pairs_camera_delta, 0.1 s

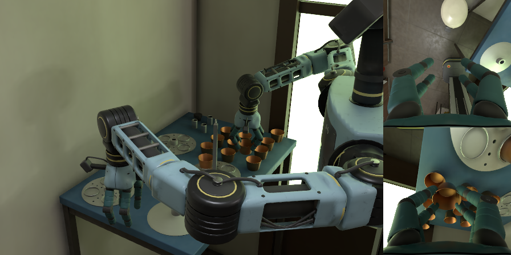R 185 54 1530, 2 82 58, -98 -9 15, 32, tips 19 -24 130, 19 24 130, -19 24 130, -19 -24 130. L -150 189 1014, 0 90 44, 19 -44 88, 49, tips 19 33 131, 19 -32 131, -19 -32 131, -19 32 131. Base. Camera 825, 0 -89 -45

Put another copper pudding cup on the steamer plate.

R: position x=-20 y=+33 z=-66 rotation rx=-0.5 ry=-14.2 rz=-7.3 grip=-15 thumb thumb_x=+0 thumb_y=+6 thumb_z=-1 index index_x=+0 index_y=-9 index_z=-3 middle middle_x=+0 middle_y=-10 middle_z=-3 ring ring_x=+0 ring_y=+11 ring_z=-3 | L: position x=+0 y=+0 z=+0 rotation rx=+0.0 ry=+0.0 rz=+0.1 thumb thumb_x=+0 thumb_y=-1 thumb_z=+0 index index_x=+0 index_y=+0 index_z=+0 middle middle_x=+0 middle_y=+0 middle_z=+0 ring ring_x=+0 ring_y=+0 ring_z=+0 | base forward=+0 left=+0 turn_left=+0.0
